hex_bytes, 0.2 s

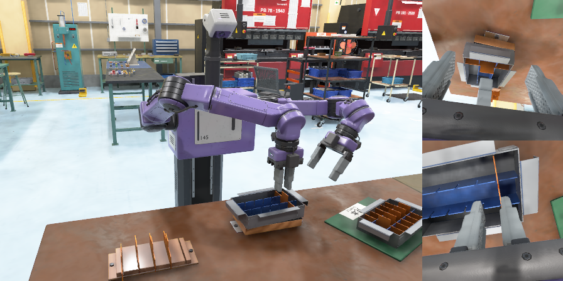R 226 443 892, 1 100 -1, 93 0 37, 24. L 362 414 948, -50 84 -21, 37 -1 -93, 94. Base. Camera 560, 1 32 95, 100 -2 0

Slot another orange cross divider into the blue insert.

7BB65C80381380782ABFD800800800800800800000800800800
